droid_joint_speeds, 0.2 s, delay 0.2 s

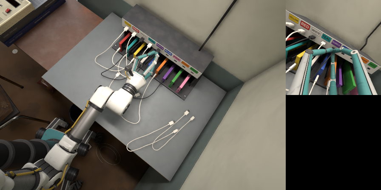R joints -7 1 14 105 6 -13 87, 617 -431 147, 97 -22 -8, -22 -98 -1, 0, tips 0 -8 198, 2 1 196, -8 2 199. Torso joints 465. Base. Camera 180 -464 841, 32 3 -95, 33 -94 8

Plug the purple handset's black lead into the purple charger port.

[-0.09, -0.04, 0.00, 0.09, -0.01, 0.01, -0.01, 0.85, 0.000, -0.005, 0.005, 0.005, 0.003, 0.002, -0.010, 0.005, 0.008, 0.000, 0.000, 0.000, 0.00]
